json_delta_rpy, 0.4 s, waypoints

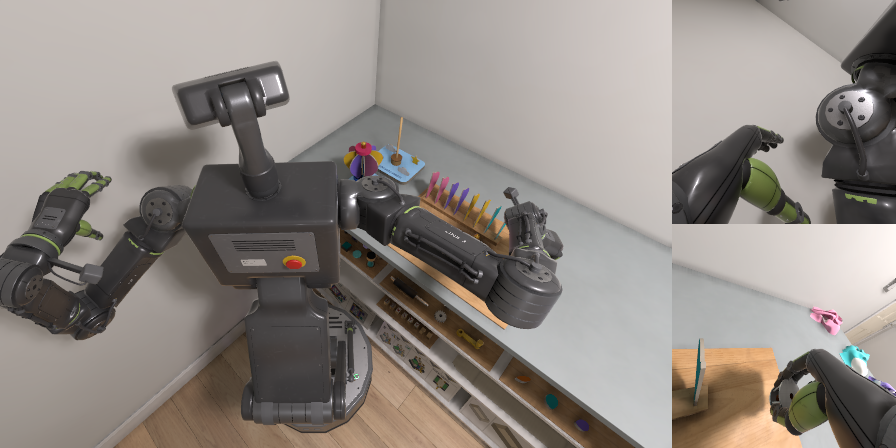R 69 -666 69, 1 0 -100, 6 -100 0, 19, tips 15 27 124, 24 59 125, 6 62 125, -10 42 56, -22 41 51. L 8 342 374, 69 14 -71, -73 17 -66, 96, tips 15 12 123, 21 -106 124, 4 -106 125, -13 -107 122, -28 -104 102. Base. Camera -441 -162 879, 61 3 -79, 0 -100 -4

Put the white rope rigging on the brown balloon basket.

{"right": {"position": {"x": 44.2, "y": 29.3, "z": 76.4}, "rotation": {"roll": 0.0, "pitch": 0.4, "yaw": 6.8}, "grip": 0.05, "thumb": {"thumb_x": 0.6, "thumb_y": 8.4, "thumb_z": -1.4}, "index": {"index_x": -1.1, "index_y": -4.3, "index_z": -1.5}, "middle": {"middle_x": -0.1, "middle_y": -4.7, "middle_z": -1.7}, "ring": {"ring_x": 0.1, "ring_y": 1.8, "ring_z": -0.9}, "little": {"little_x": 0.1, "little_y": 0.9, "little_z": -0.9}}, "left": {"position": {"x": 0.4, "y": 0.2, "z": -0.1}, "rotation": {"roll": 0.2, "pitch": 0.5, "yaw": -0.3}}, "base": {"forward": -0.1, "left": -0.1, "turn_left": 0.0}}
